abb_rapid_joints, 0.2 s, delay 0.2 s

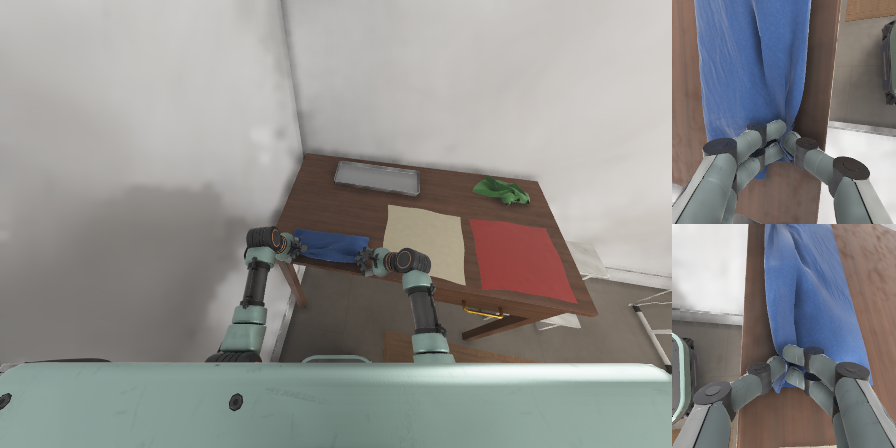R joints -6 -5 95 28 -67 -3, 476 -88 823, 39 51 -77, 92 -18 35, 0, tips 0 -7 144, 12 7 145, -12 7 146. L joints 4 -7 91 5 -75 -14, 518 147 820, 34 -21 -92, -91 17 -37, 0, tips 0 7 146, 12 -6 147, -12 -7 146. Torso joints 807. Base. Head 0 55. Camera 125 0 1558, 57 0 -82, 0 -100 0
T_ROB_R: MoveAbsJ [-5.7,-5.5,95.2,28.3,-66.9,-3.2], vmax, fine, tool0;
T_ROB_R: g_MoveTo 0.0;
T_ROB_R: Set_thumb [0.0,-7.4,143.8];
T_ROB_R: Set_index [11.5,7.1,145.5];
T_ROB_R: Set_middle [-11.5,7.3,145.5];
T_ROB_L: MoveAbsJ [3.8,-7.0,90.6,5.4,-74.5,-13.6], vmax, fine, tool0;
T_ROB_L: g_MoveTo 0.0;
T_ROB_L: Set_thumb [0.0,7.1,145.6];
T_ROB_L: Set_index [11.5,-6.3,147.1];
T_ROB_L: Set_middle [-11.5,-6.5,146.0];
Set_torso [807.4];
Set_base [0.0,0.0,0.0];
Set_head [0.1,54.9];

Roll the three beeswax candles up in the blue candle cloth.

T_ROB_R: MoveAbsJ [-6.4,-5.7,96.4,28.0,-67.4,-3.0], vmax, fine, tool0;
T_ROB_R: g_MoveTo 20.2;
T_ROB_R: Set_thumb [0.0,-19.0,145.9];
T_ROB_R: Set_index [11.5,17.9,146.6];
T_ROB_R: Set_middle [-11.5,18.3,146.5];
T_ROB_L: MoveAbsJ [3.4,-6.8,91.4,5.6,-75.0,-13.6], vmax, fine, tool0;
T_ROB_L: g_MoveTo 23.7;
T_ROB_L: Set_thumb [0.0,22.6,145.6];
T_ROB_L: Set_index [11.5,-19.3,147.1];
T_ROB_L: Set_middle [-11.5,-18.5,147.0];
Set_base [0.1,0.0,0.0];
